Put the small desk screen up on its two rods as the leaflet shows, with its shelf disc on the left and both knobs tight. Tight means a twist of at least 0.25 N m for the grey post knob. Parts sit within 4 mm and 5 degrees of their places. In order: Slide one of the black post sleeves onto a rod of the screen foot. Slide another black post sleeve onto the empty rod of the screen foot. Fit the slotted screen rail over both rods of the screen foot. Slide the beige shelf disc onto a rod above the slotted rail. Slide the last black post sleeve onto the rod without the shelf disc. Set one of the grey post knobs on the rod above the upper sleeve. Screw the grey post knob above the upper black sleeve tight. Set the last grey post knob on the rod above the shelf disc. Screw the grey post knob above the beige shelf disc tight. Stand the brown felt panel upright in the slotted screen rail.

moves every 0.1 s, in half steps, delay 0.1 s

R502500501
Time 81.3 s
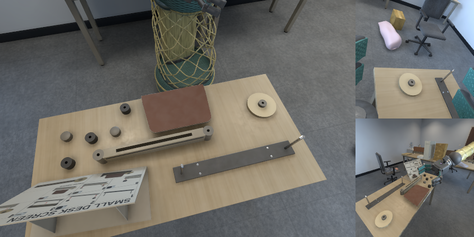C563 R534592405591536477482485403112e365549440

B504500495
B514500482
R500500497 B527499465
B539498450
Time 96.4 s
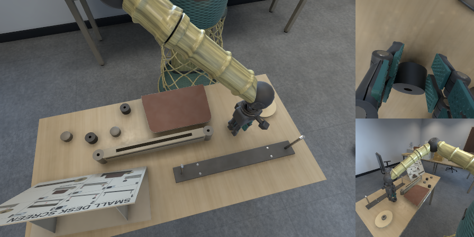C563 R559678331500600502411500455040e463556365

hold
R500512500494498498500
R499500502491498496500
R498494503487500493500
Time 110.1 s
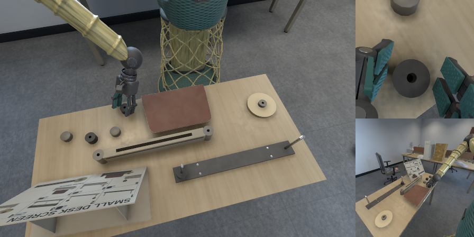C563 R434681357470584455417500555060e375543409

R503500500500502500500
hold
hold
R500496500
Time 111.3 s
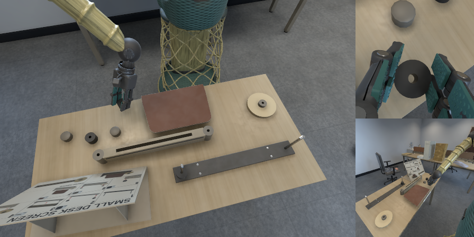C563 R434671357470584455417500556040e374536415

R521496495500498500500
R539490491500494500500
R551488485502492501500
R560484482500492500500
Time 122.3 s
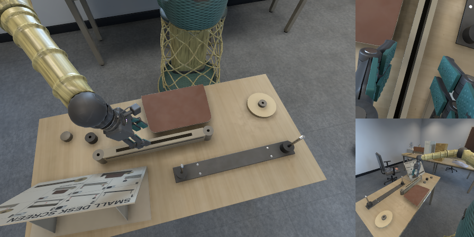C563 R464651311538592509522500402057e371573401

R509518501
R515538503500498500500
R522554504
R525560503
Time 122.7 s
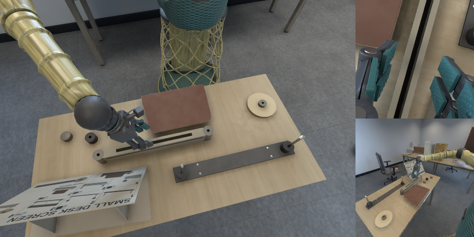C563 R466657311538592509523500403057e372575400

R524562505
R521558505
R519554504498498499500
R518544503
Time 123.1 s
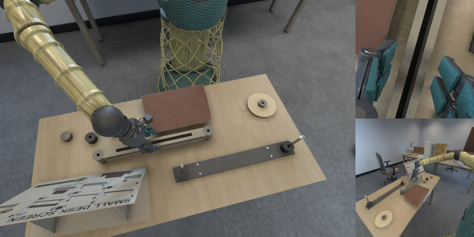C563 R471670312538592510523500403057e375579396

R512530504
R506514502499502502467
hold
R502500501500502500500
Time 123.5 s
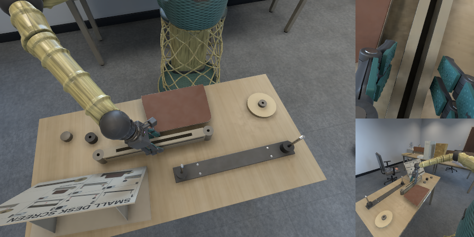C563 R473676313538592509523500403051e377582394

hold
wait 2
R502498501
R502486501
R502470501
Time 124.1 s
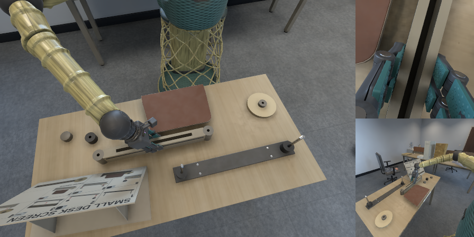C563 R473676313538592509523500403035e377582394

R500452500
R500442500
R502448501
R502464501
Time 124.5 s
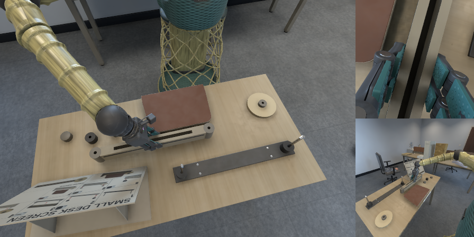C563 R473668313538592509522500403035e376579395

R503480500
hold
hold
hold
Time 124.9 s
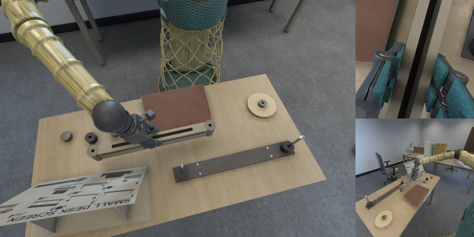C563 R473664313538592509523500403035e375577396

R517490497
R535480493
R553472492
R561470490
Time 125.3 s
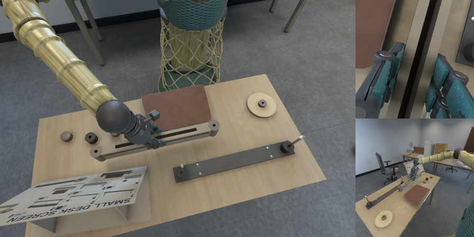C563 R478661311538592509522500403035e377576394

R564470490
R563470489500500503500
R570468489
R581464487
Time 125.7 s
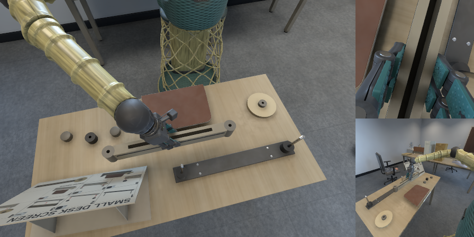C563 R492656309537592509522501403035e386573387

R591462487500498500500
R598460485
R601460484
R601458484500500500500
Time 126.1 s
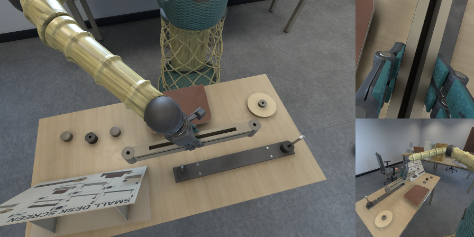C563 R512648306537592510523502403035e400568379

R598452485
R595450482498500499500
R595450482497500498500
R595452482
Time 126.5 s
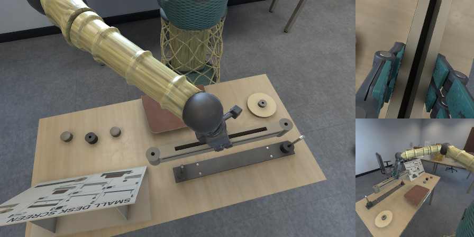C563 R534639302537592510523501403035e417564372

R583466484
R569482486500500497500
R546504491
R525518496498500499500
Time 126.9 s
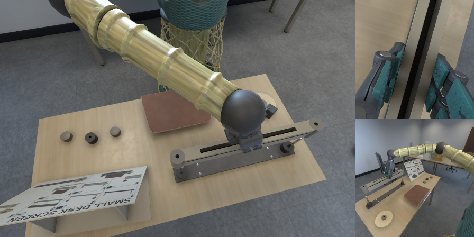C563 R551633299538592510523501403035e433563367

R510516497
hold
hold
hold
hold
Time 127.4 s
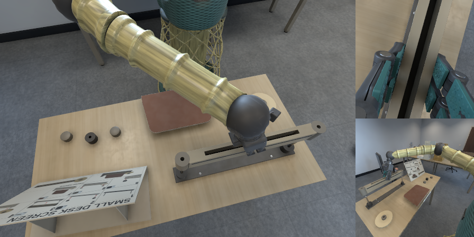C563 R553637298538592509523500403035e436565366

R499508502500498500500
R499520502
R500524500
R502516501500502500500
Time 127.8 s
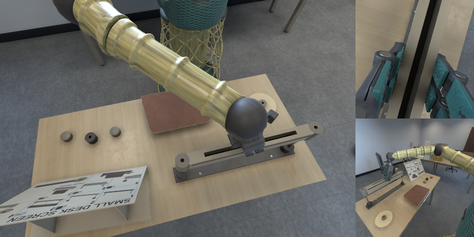C563 R553640298538592510524500403035e436566365

R500510503
R499508502
hold
R500500500
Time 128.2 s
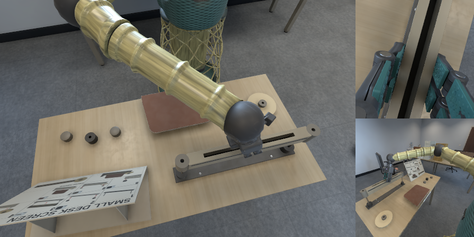C563 R553643298538592509523500403035e436568365

hold
hold
R499512502
R500530500
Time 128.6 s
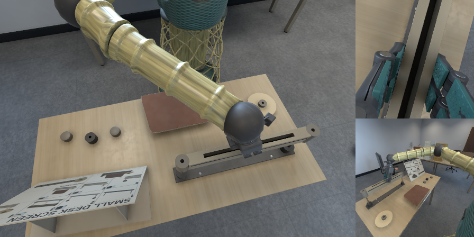C563 R553644298538592509523500403035e437568365

R500540500
R499542502
R500540503e506516495
R500540503e505514496
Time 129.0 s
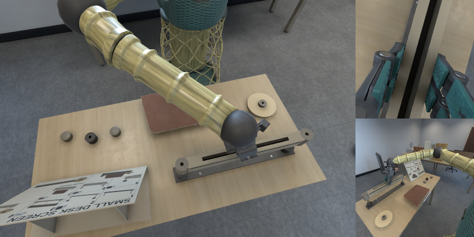C563 R553653298538592509523500403036e437572364

R500540500
R500540500
R500536500
R499530502
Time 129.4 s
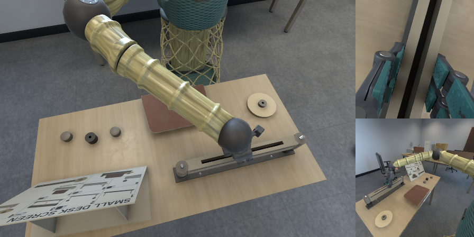C563 R553663298538592509523500403036e438577363

R499520502
R497510500
R500500500
hold
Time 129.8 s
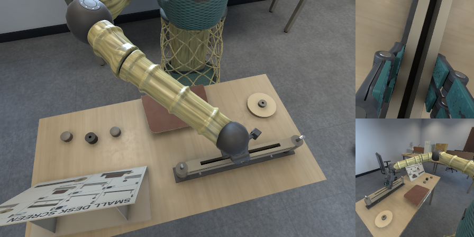C563 R553667298538592509523500403036e438580363

hold
hold
R500500500500500500520
hold
hold
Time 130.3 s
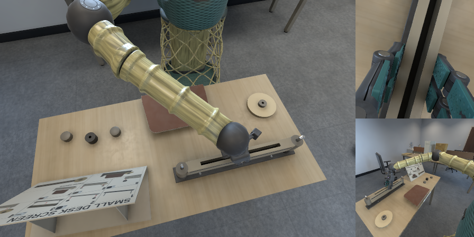C563 R553667298538592510523501403045e439580363

hold
R497490500
R493472500
R490450500
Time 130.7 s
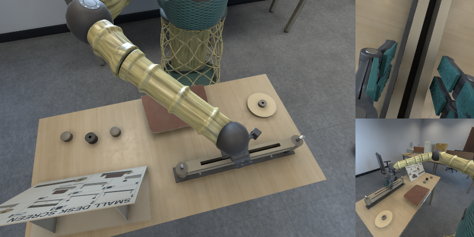C563 R553666298538592509523501403056e438579363

R487436501500502500500
R497442515498506499503
R512462541498510499500
R529484563497516498500
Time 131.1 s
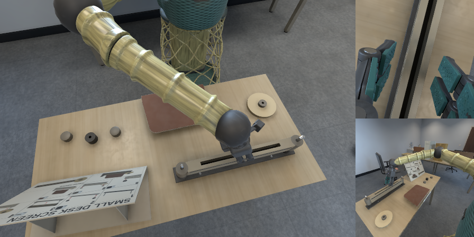C563 R551654300539592507520499402059e434573365

R541502579494522495500e493446513
R549514585491528496500e508436513
R554514586489530495500e523430512
R551512576492526494500e536432511
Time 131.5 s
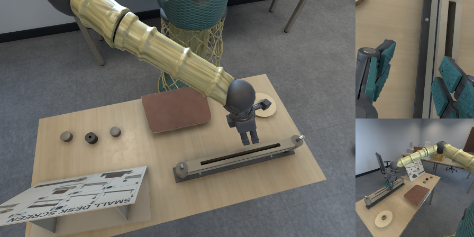C563 R560655317541591495501494400059e433561367

R541508562495522494500
R539506558497522493500
R544500562497526490500
R551496569498528489500
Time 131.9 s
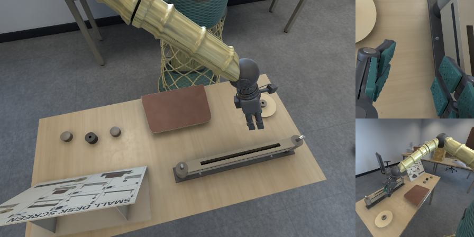C563 R570657332544588483483490402059e442547370

R553494573504528488500e564448517
R554494576507528487500e531498498
R555496577507528487500
R552500578507528487500e537516490
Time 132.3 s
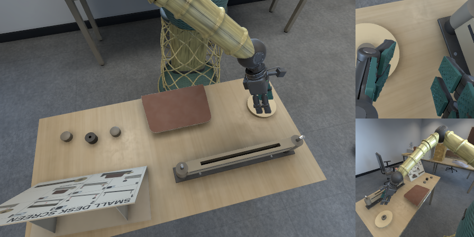C563 R581656348547585476462495408059e455536373

R548508570504524491500e532526486
R537520554502518494500e530540482
R521530532502512494500e520544482
R511530515501506496500
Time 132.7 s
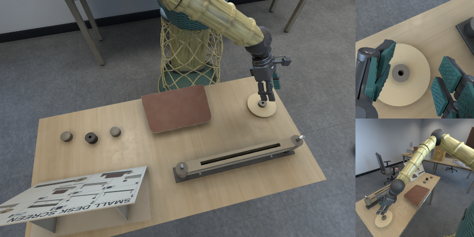C563 R591658362547583470447499415059e462542370

R506518509
hold
hold
R500502500
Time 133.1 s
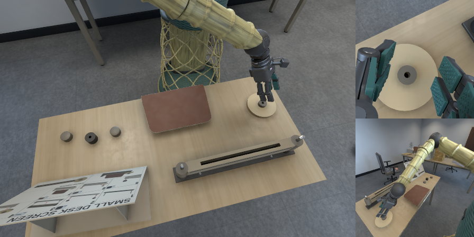C563 R591662363548582470446500416059e464547368

R504516498
R508534496
R509548494
R509556494
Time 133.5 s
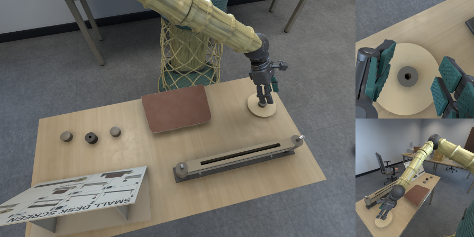C563 R593667363548582470446501416059e465550367

R509550494
R508540496
R504526498
R503512500500498500465
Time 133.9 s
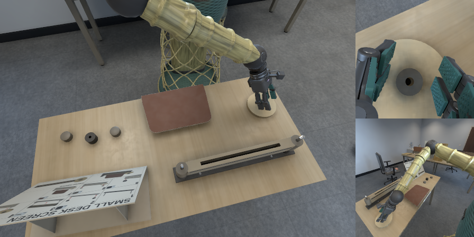C563 R594677362548582470446500416059e468560364

R502504501500500500500
hold
R500500500500502500500
hold
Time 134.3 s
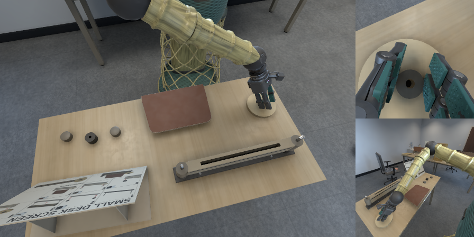C563 R595678362548582470446500416033e468562363

hold
R500496500
R500478500
R500460503
R500452503
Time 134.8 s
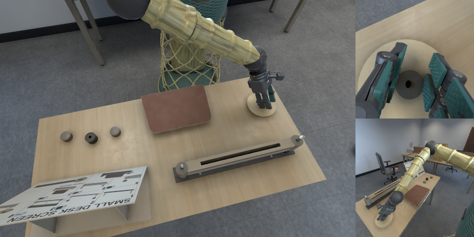C563 R595676361548582469445501416033e468560364

R500456500
R500474500
hold
hold
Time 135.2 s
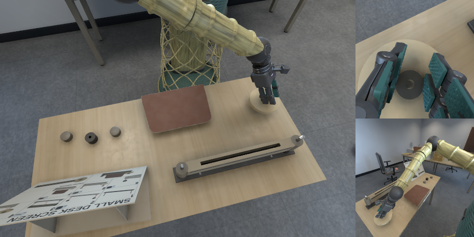C563 R594668362548582469445501416033e467553366

hold
R503488485500502500500
R507474470500504500500
R511458454500508500500
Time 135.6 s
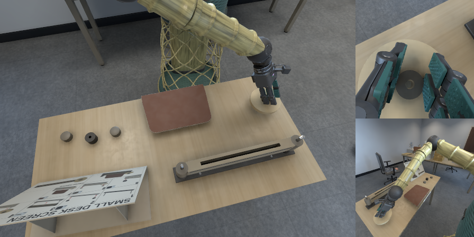C563 R595666359548582469445501417033e467552366

R515446442497512500500
R516434430496516499500
R516426427497520498500
R512430432497520498500
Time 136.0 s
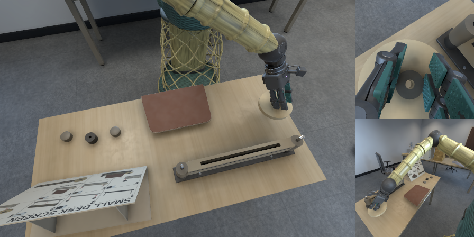C563 R598654346544582463437499423033e469544369

R511436437498518499500
R513446441498516499500
R517454439500514500500
R523456428502516501500
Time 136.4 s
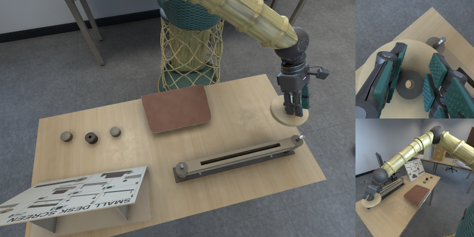C563 R601641332540581457427499432033e472539372

R528458414502516501500
R530474415502514501500
R526496427500512500500
R516514450
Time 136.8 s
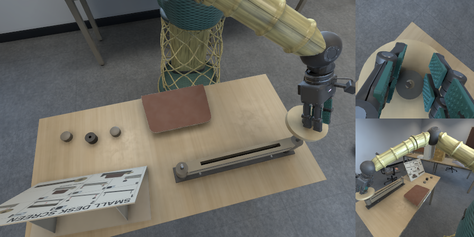C563 R607634314534583455420500440033e479541371

R509524477
R503516492
R500506500
hold
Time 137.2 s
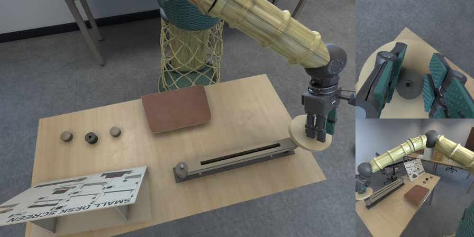C563 R609638309533582454419500442033e483545370

hold
R497510498
R495522496
R497524498
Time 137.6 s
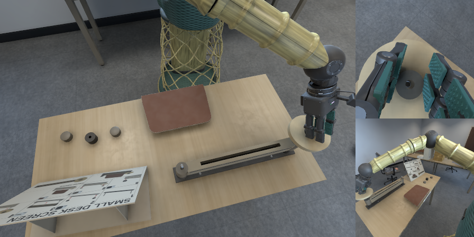C563 R609640309533582454419500442033e483546370

R498516499
R499512502
R499510502
R500506500
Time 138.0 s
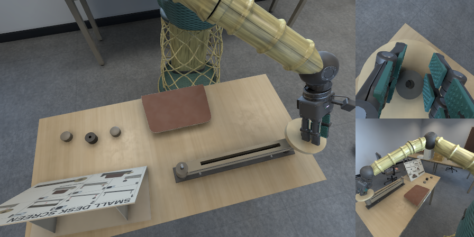C563 R608644308533582454419500442033e483548369

hold
hold
R500518503
R502536501
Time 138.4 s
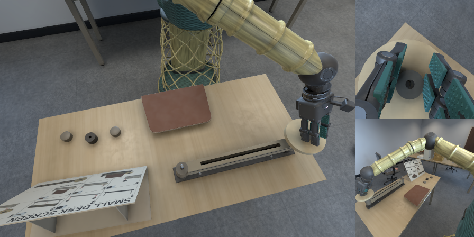C563 R608645308533582454419500442033e483549369

R500542500
R500534500
R499520502
R499510502
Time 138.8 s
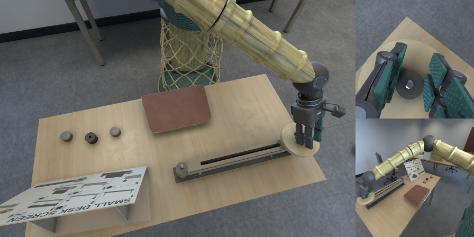C563 R609653308533582454419500441033e485553367

R500504500
hold
hold
R500500500500500500523
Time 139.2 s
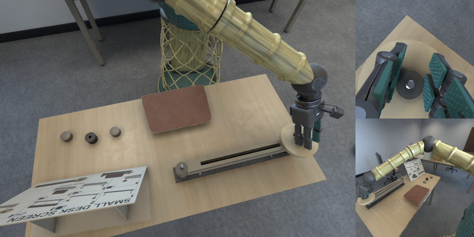C563 R608654308533582454419500442033e485554367

hold
hold
hold
R499496502
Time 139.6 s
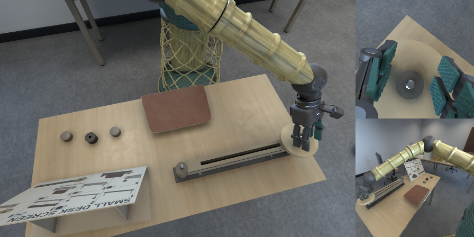C563 R608654308533582454419500442056e485554367

R495480506
R491462513500500500503
R480446518500502500500
R469440519500504500508
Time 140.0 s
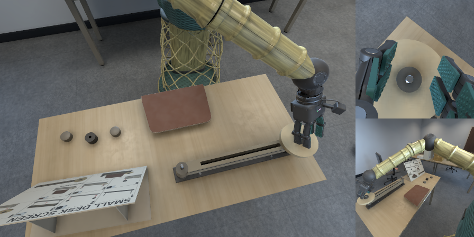C563 R607649310533582454419500442058e483551368

R454454516500506500500
R437476511502508501500
R416494506502512501500
R402504503502516501500
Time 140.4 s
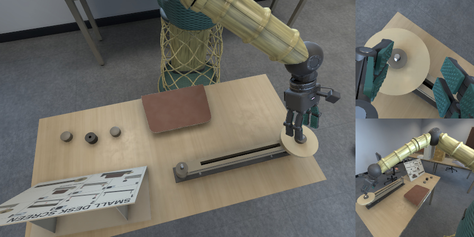C563 R595640313531582452416500446064e474541370

R393510501503518502500
R393514501503520502500
R393518501503520502500
R393516501504522505500
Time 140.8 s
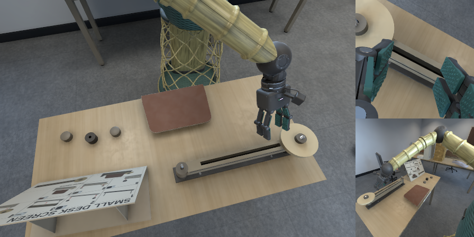C563 R572643313523583449409500459064e459537372

R391516500504522505500
R394516500502524504500
R396516501502524504500
R396514501504524505500
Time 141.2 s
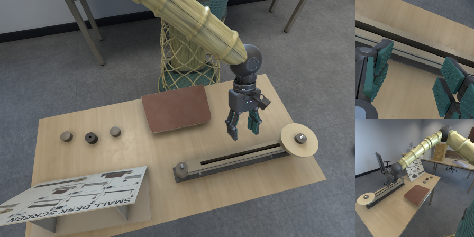C563 R548646313512584448403498474064e444535375

R396514501502524504500
R396514501502526504500
R397514502502526504500
R397512502501524506500
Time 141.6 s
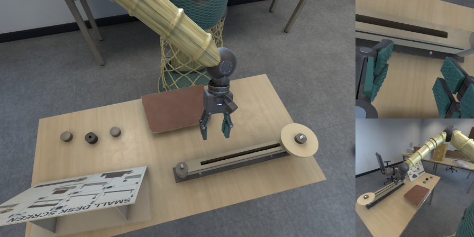C563 R525649314500586448400496493064e432533379

R399510503499524504500
R399510503499526502500
R403510504499524502500
R409508503499522502500
